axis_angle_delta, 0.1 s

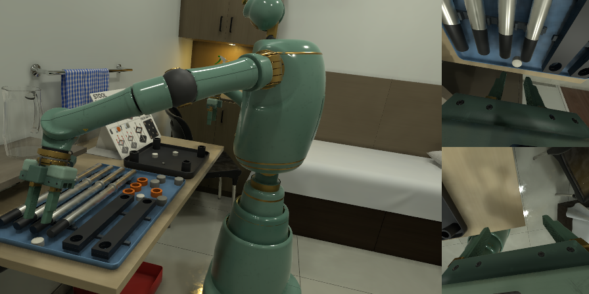R 331 -347 899, 0 0 -100, 0 -100 0, 110. L 503 661 839, 2 39 -92, -100 7 1, 38. Base. Camera 24 1171 1231, 15 -94 -29, -98 -19 11

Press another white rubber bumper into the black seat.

right position: 0.0 0.0 0.0
left position: 0.1 0.6 -1.0; rotation: 0.87 -0.50 -0.05 0.9
base: 0.0 0.0 0.0
